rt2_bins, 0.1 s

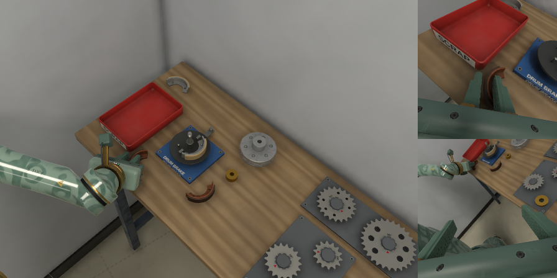R 391 -57 1081, 16 77 -62, 87 -41 -29, 110. L 469 478 842, 61 50 -62, 61 -79 -3, 19. Camera 279 -40 1673, 37 44 -82, 79 -61 3

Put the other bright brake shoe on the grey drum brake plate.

0 128 128 128 128 128 128 0 128 128 132 128 128 128 211
